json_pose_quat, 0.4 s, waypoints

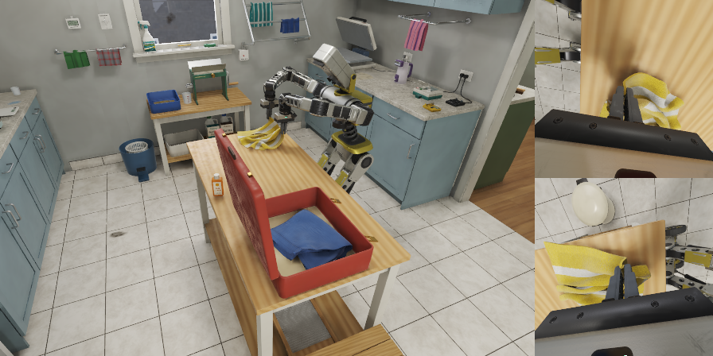R 384 -304 954, 6 0 -100, -100 1 -6, 4. L 393 -64 954, 6 0 -100, 100 -1 6, 4. Base. Camera 1174 1542 1818, -32 -77 -56, -92 39 -1
{"right": {"position": [0.384, -0.304, 0.954], "rotation": [0.021, -0.702, 0.711, -0.021], "gripper": 0.004}, "left": {"position": [0.393, -0.064, 0.954], "rotation": [0.021, 0.712, 0.702, 0.021], "gripper": 0.004}, "base": [0.000, 0.000, 0.000]}

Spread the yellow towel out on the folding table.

{"right": {"position": [0.406, -0.290, 1.019], "rotation": [0.030, -0.702, 0.711, -0.031], "gripper": 0.000}, "left": {"position": [0.412, 0.001, 1.018], "rotation": [0.030, 0.711, 0.702, 0.029], "gripper": 0.000}}
